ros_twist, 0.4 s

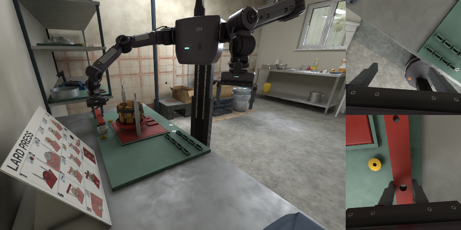R 522 -505 64, 0 -1 -100, 87 -50 0, 36. L 507 327 265, 0 0 -100, 0 -100 0, 110. Base. Camera 1144 410 451, -81 -45 -36, -49 87 0

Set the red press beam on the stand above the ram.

right_twist: {linear: {x: -0.009, y: 0.105, z: 0.244}, angular: {x: 0.02, y: 0.00, z: 0.00}}
right_gripper: {position: 0.000}
left_twist: {linear: {x: -0.003, y: 0.002, z: 0.001}, angular: {x: 0.00, y: 0.00, z: 0.00}}
left_gripper: {position: 0.110}
cmd_vel: {linear: {x: 0.000, y: 0.000}, angular: {z: 0.000}}
